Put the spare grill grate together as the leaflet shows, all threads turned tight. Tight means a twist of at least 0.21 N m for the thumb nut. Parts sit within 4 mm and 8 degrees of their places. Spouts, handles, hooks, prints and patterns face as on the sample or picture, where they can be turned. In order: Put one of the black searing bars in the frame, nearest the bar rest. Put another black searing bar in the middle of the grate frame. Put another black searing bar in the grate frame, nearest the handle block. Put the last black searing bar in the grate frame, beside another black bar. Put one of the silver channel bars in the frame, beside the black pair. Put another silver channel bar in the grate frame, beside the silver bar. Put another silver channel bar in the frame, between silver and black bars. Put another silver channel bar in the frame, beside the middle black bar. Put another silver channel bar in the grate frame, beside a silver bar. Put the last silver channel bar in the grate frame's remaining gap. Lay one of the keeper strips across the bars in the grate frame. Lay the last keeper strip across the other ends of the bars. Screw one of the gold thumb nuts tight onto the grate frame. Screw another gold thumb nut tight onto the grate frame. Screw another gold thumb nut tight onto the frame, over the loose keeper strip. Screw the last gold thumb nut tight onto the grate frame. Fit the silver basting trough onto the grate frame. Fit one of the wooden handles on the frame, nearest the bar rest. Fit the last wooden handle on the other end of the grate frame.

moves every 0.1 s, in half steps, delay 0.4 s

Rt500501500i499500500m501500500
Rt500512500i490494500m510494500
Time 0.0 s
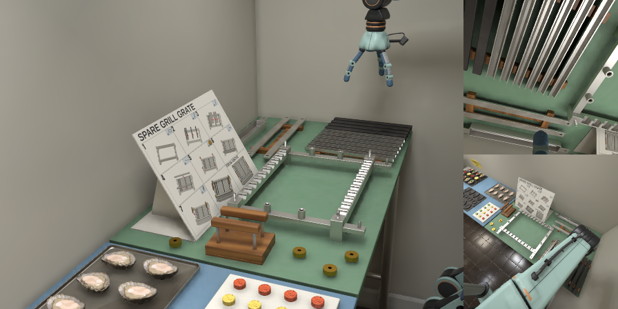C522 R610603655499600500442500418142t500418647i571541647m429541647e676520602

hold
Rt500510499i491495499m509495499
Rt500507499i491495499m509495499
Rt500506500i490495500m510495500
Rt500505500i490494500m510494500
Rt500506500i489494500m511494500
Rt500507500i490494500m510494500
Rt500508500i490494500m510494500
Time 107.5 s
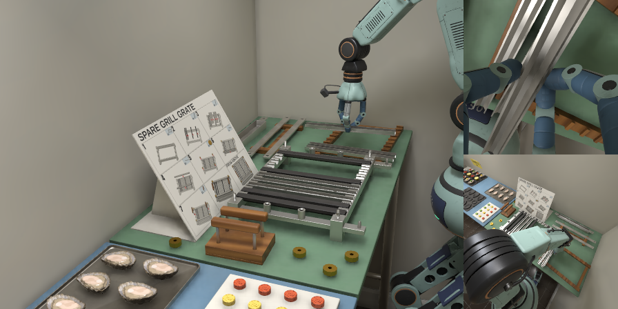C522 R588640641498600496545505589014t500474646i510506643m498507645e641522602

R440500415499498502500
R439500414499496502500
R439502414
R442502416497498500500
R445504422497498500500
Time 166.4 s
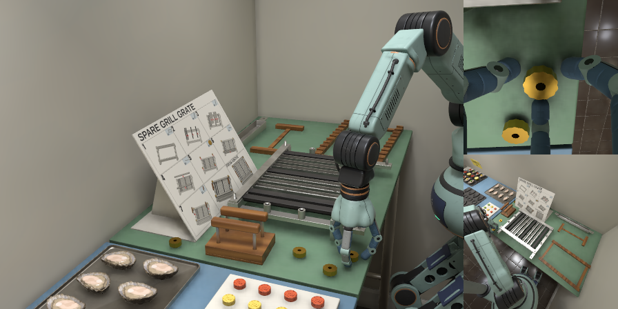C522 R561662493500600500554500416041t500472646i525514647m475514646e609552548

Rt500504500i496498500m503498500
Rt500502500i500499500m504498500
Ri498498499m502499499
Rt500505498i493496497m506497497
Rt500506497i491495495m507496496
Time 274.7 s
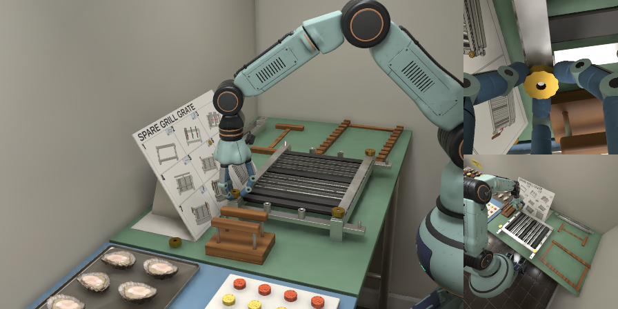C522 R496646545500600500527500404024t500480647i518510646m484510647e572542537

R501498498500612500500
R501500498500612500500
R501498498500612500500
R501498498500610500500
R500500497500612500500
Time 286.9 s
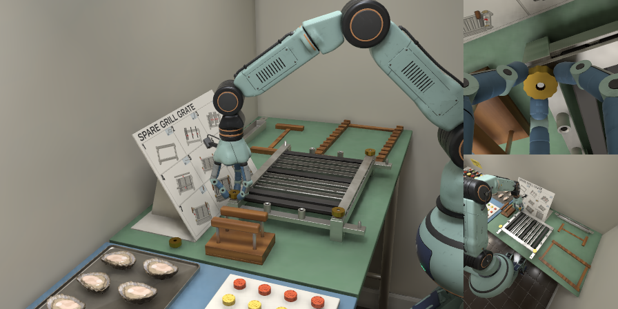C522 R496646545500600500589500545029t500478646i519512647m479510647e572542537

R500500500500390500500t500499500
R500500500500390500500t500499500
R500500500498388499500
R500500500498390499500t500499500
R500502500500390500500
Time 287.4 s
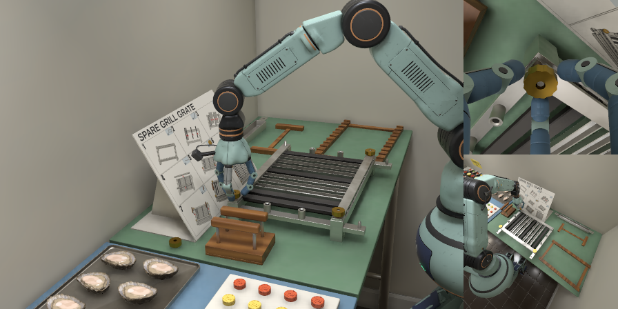C522 R496646545500600500507500600034t500475646i522513646m478512647e572542537

R500500500500390500500
R500500500500388500500
R500500500498390499500
R500500500498392499500
R500500500500388500500
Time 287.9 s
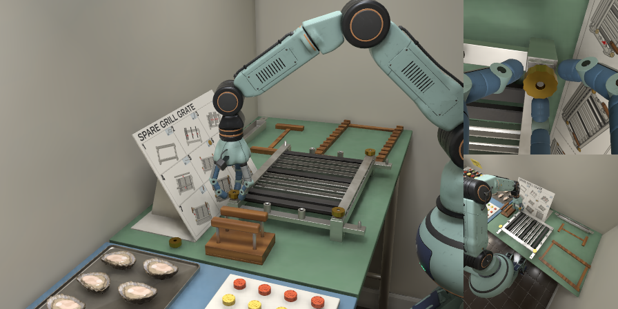C522 R496646545500600500417500556035t500474646i522513646m478512647e572542537

R500500500499388502500
R500500500500390500500
R502500501500390500500
R500500500500388500500
R500500500500390500500
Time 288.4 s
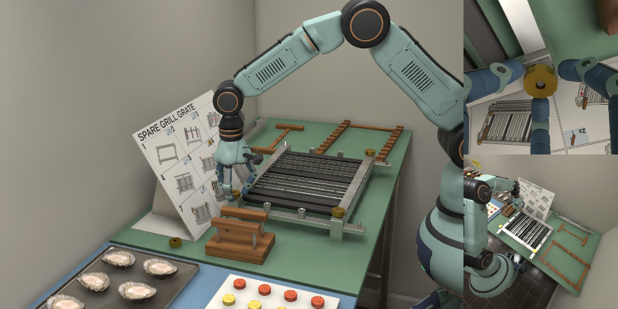C522 R496646545500600500410500456036t500474646i522513646m478512647e572542537

R500500500500390500500
R500500500500390500500
R500500500500390500500
R500500500500390500500
R500500500500390500500
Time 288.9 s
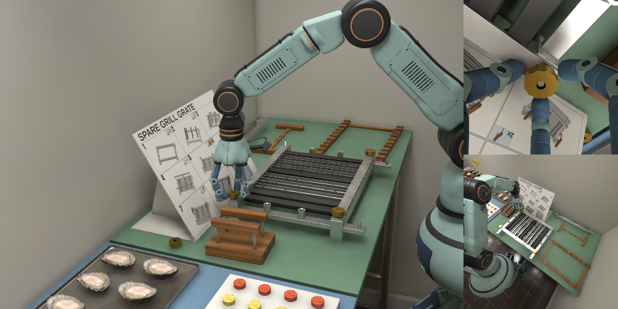C522 R496646545500600500493500400036t500474646i522513646m478512647e572542537

R500500500500390500500
R500500500500396500500
R500500500500436500500
R500500500500478500500
hold
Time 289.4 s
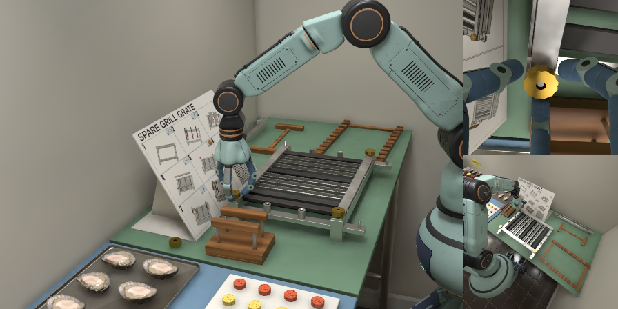C522 R496646545500600500582500443036t500474646i522513646m478512647e572542537

hold
hold
hold
hold
R500502500
hold
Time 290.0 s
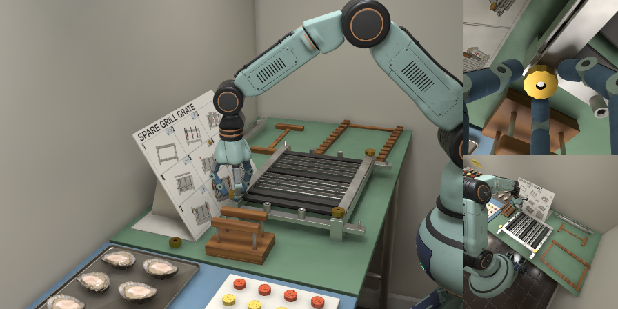C522 R496646545500600500595500469036t500474646i522513646m478512647e572542537

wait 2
Rt500504500i496497500m505498500
hold
R500500500500502500500t500504500i496497500m505497500
Rt500504500i496498500m505497500
Rt500504500i499500500m501500499
R500500500500508500500t500502499i496498498m505497498
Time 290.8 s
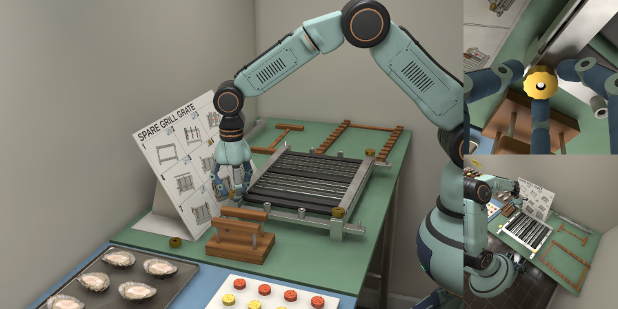C522 R496646545500600500595500469029t500477646i520511647m481511647e572542537

R500500500500548500500t500507497i490494495m511493494
R500500500500588500500t500512494i483491491m518489490
R500500500500608500500t500509496i487493494m513491493
R500500500500612500500t500510496i485493493m514491493
R500500500500610500500t500511495i484492492m516490491
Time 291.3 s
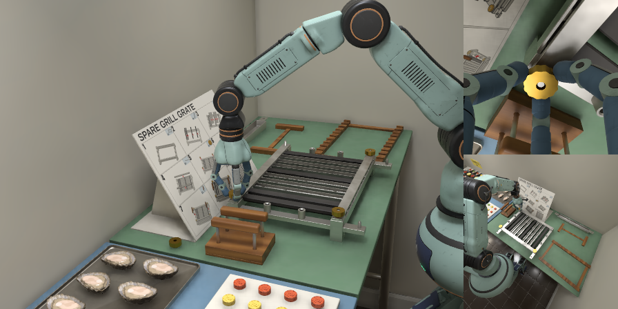C522 R496646545500600500589500455025t500479646i518510646m483511647e572542537

R500500500500610500500t500513494i482491491m518489490
R500500500500608500500
R502500501500612500500i482492491m517489490
R502500501501612498500
R500500500501610498500
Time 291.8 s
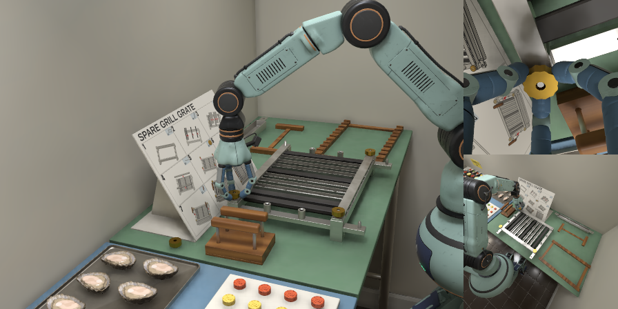C522 R496647545500600500508500400023t500480646i518509646m483510646e572542537

R500500500500610500500
R500500500500610500500
R500500500500612500500
R500500500500612500500
R500500500500612500500
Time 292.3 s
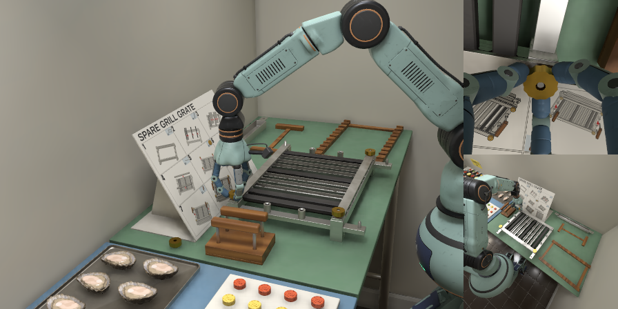C522 R496647545500600500417500444023t500480646i517510646m483510646e572543537

R500500500500612500500
R500500500500610500500
R500500500500610500500
R500500500501610498500
R500500500501610498500
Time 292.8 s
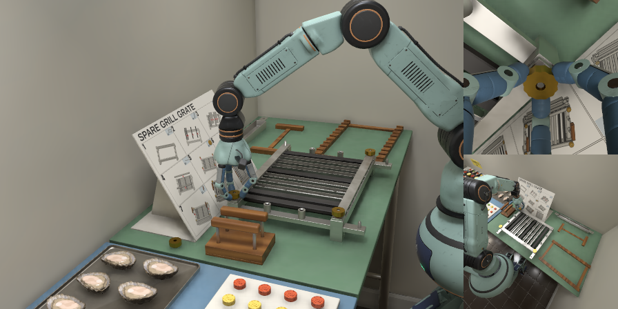C522 R496647545500600500410500544023t500480646i517510646m483510646e572543537

R500500500502610501500
R500500500502612501500
R500500500500612500500
R500500500500612500500
R500500500500610500500
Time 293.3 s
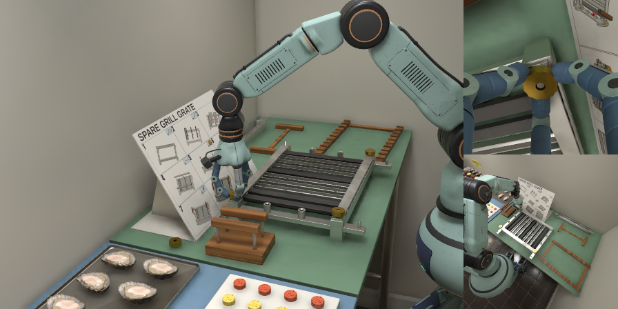C522 R496647545500600500492500600023t500480646i517509646m483510646e572543537

R500500500500612500500
R500500500501610498500
R500500500501604498500
R500500500502562501500
R500500500502524501500
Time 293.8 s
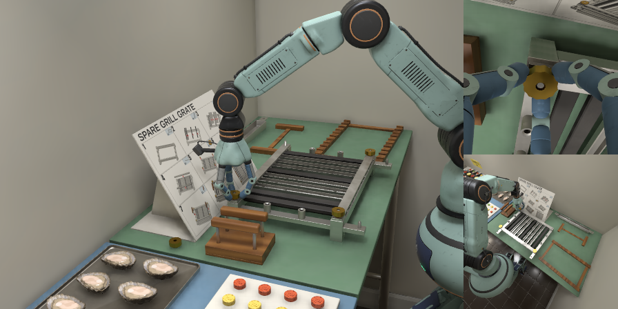C522 R496647545500600500582500557023t500480646i517510646m483510646e572543537

R500500500500504500500t500511495i485493492m514490492
Rt500509496i487495494m512492494
hold
Rt500507497i490496496m509494496
Rt500502499i497498499m503498499
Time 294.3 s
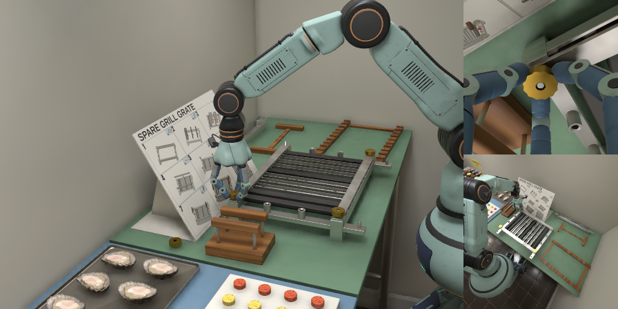C522 R496647545500600500599500511023t500480646i517510646m483510646e572543537

R500500500500492500500t500499500i501500500m499500500
R500500500500454500500t500497500i503501500m498501500
R500500500500412500500t500496500i503502500m497502500
R500500500500394500500
R500500500500390500500t500499500i502501500m498502500
R500500500498390499500
R500500500498390499500t500499500i501501500
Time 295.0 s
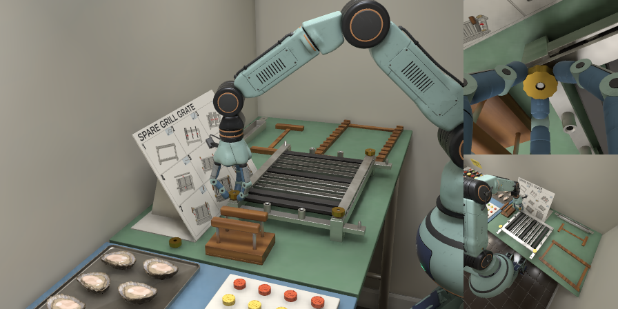C522 R496647545500600500594500534029t500477646i519511647m480511647e572543537

R499500502499390502500
R500500500499390502500
R500500500500388500500
R500500500500388500500
R500500500500388500500
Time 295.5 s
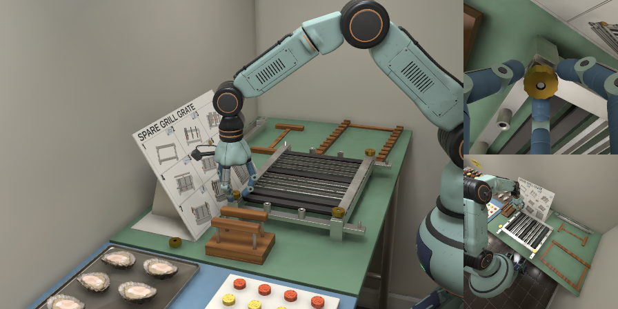C522 R496647545500600500518500598034t500475646i522512647m478513647e572543537

R500500500500388500500
R500500500498390499500
R500500500498390499500
R500500500500388500500
R500500500500388500500
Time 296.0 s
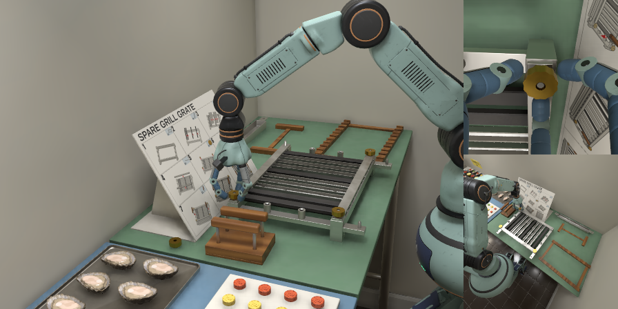C522 R496647545500600500424500565035t500474646i522513647m478513647e572542537

R500500500500388500500
R500500500500390500500
R500500500500388500500
R500500500500388500500
R500500500500388500500
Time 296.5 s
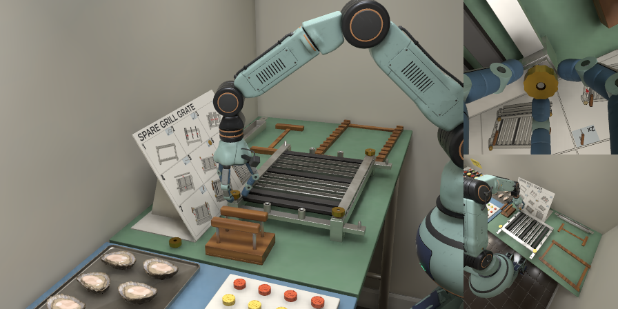C522 R496647545500600500405500467035t500474646i522513647m478513647e572543537

R500500500500398500500
R500500500500438500500
R500500500500476500500
hold
hold
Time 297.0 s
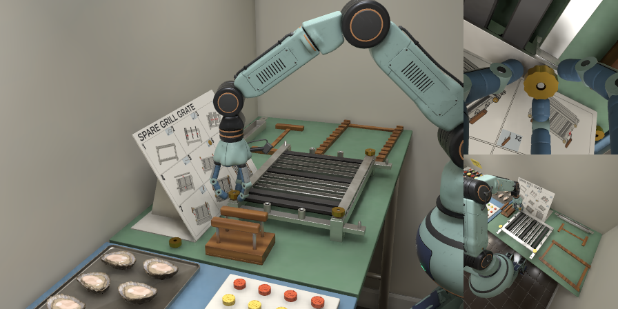C522 R496647545500600500480500402035t500474646i522513647m478513647e572542537

R500500500500502500500t500504500i496497500m505497499
hold
R500500500500502500500t500504501i496497500m505497500
Rt500504500i495498500m500499500
R500500500500502500500t500505500i499500500
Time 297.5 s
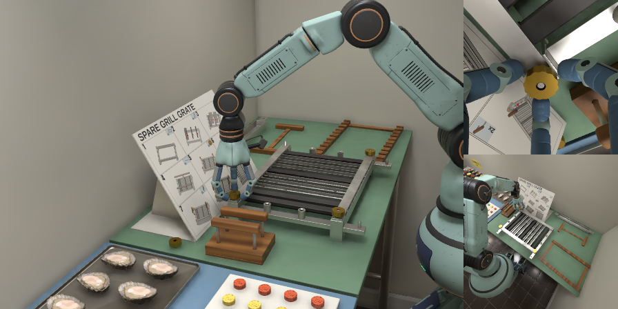C522 R496647545500600500499500400035t500474646i522513647m478513647e572542537

R500500500500508500500t500505497i493496496m508495496
R500500500500542500500t500509496i487493493m515492493
R500500500500580500500t500510495i485492492m516491492
R500500500500598500500i486493493m514492493
R500500500500602500500i485492493m514491493
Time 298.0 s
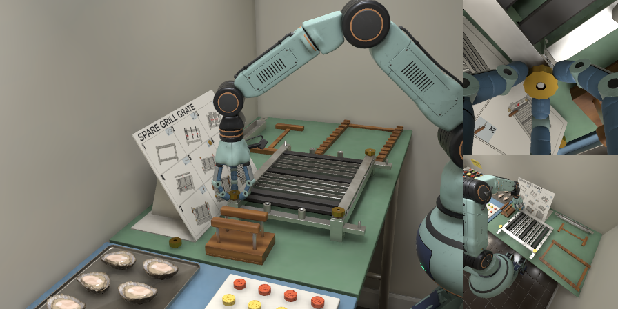C522 R496647545500600500497500400027t500479647i519511647m481511647e572542537

R500500500500598500500t500512494i483491491m516490491
R500500500500600500500t500513494i481490490m518489490
R500500500500600500500t500514493m519489489
R500500500500600500500
R500500500500600500500
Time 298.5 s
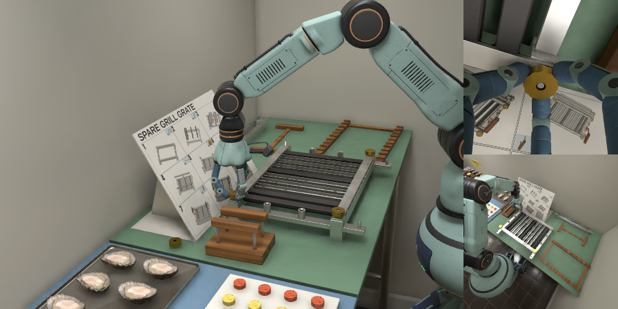C522 R496647545500600500428500431024t500480646i518509646m483510646e572543537

R500500500500600500500
R500498500500600500500
R500498500500598500500
R500500500500582500500
R500500500500564500500t500514494i480492490
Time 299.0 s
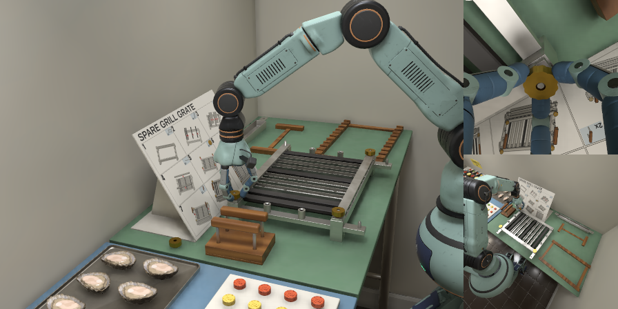C522 R496647545500600500402500518024t500480646i517509646m483510646e572543537

R500498500500558500500
R500498500500556500500i478495490m516485490
R500500500500556500500i477497490m515483490
R500500500500552500500m514482490
R500498500500532500500i477498490m513481490
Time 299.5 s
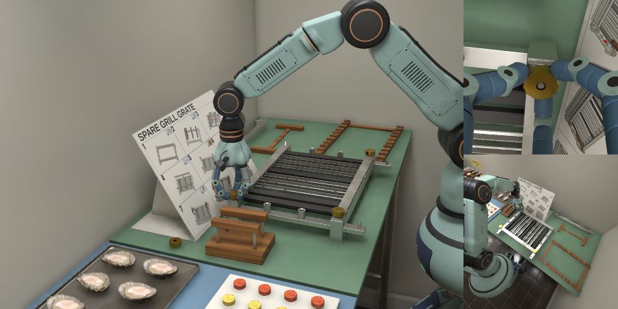C522 R496647545500600500441500581024t500480646i519506646m485513646e572543537

hold
Ri476500490m513480490
hold
R500500500500504500500i476499489m512479489
R500500500500520500500
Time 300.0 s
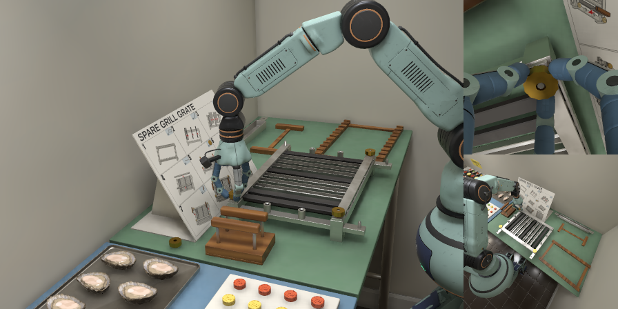C522 R496647545500600500478500597023t500480646i519506646m486514646e572543537

R500500500500538500500
R500500500501544498500
R500500500501546498500
R500500500500546500500
R500500500500546500500
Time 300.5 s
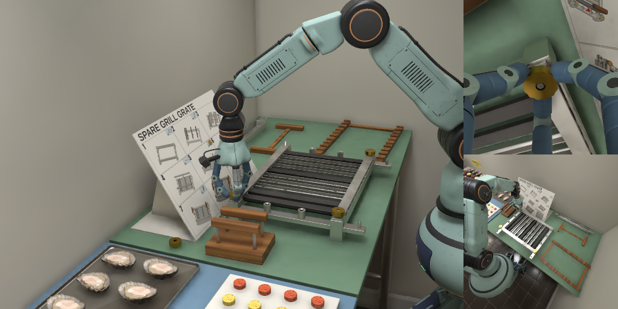C522 R496647545500600500487500599023t500480646i517508646m484511646e572543537

R500500500500546500500
R501500498502546501500
R501500498502546501500i479497490m515483489
R500500500500544500500
R500500500500528500500
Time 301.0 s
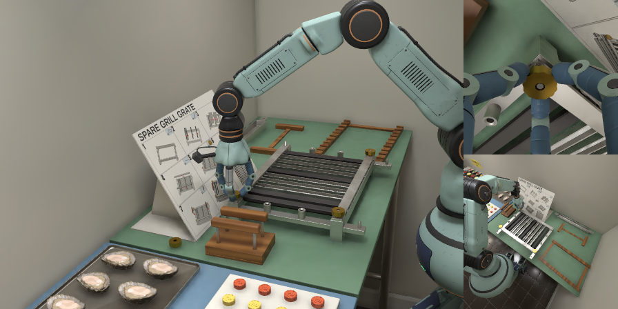C522 R496647545500600500528500596023t500480646i516510646m483510646e571543537

hold
hold
Rt500511495i485495493m513489493
R500500500500504500500t500504499i494499498m504495498
Rt500499500i501501500m499500500
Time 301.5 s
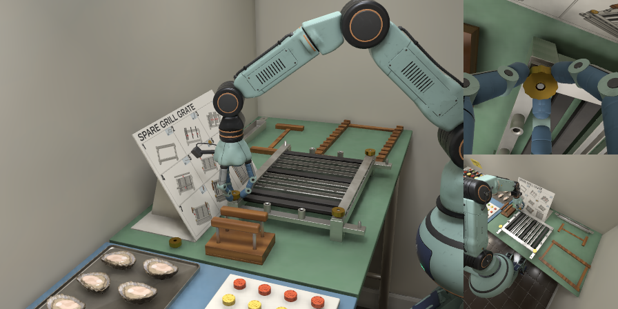C522 R496647545500600500557500582024t500480646i517509646m483511646e572543537

R500498500500502500500t500497500i502502500m496501500
R500490500500500500500t500495500i503503500m495501500
R500482500t500488500i510508500m488504500
R501478496500498500500t500490500i508507500m490504500
R500478487500494500500t500494500m494503500
R497478469500486500500t500499500m498501500
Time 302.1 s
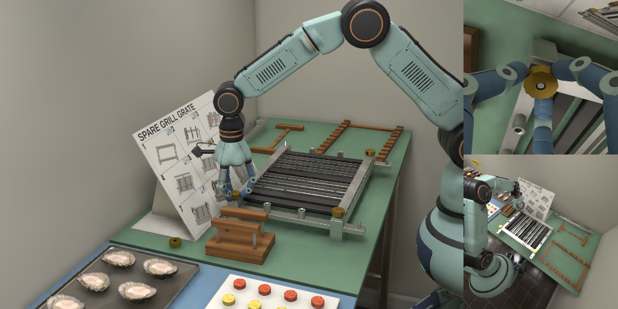C522 R496646545500600500558500581029t500477646i520509646m482513646e572542537

R495478452500478500500
R488476433500470500500
R477476424501468498500
R458484422501478498500
R441496426503490500500
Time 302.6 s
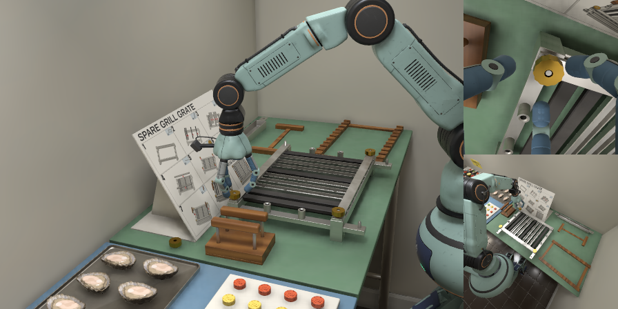C522 R496641540500600500552500586050t500467647i529517646m472517647e574540534

R432504431503496500500
R428508433503500500500
R426514439504500501500
R427520448504500501500
R436530468
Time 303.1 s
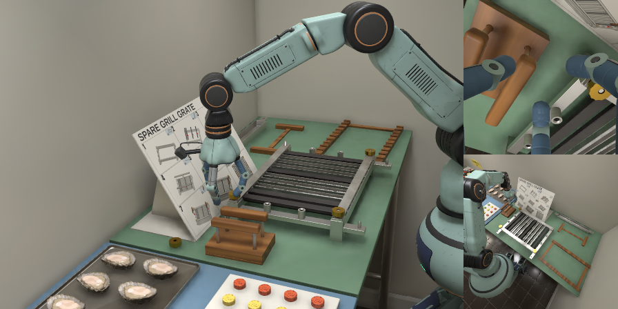C522 R486636520500600502534498594050t500467647i529517646m472517647e566548526

R444540490502500501500
R454546512
R466548526
R478540526
R486528520
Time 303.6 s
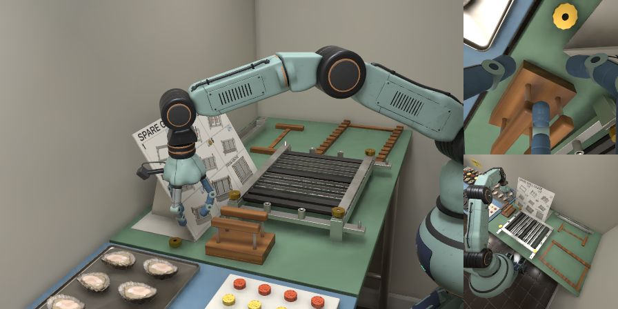C522 R467642507501600505534495594050t500467647i529517646m472517647e550573518

R491514511
hold
R500500500
hold
hold
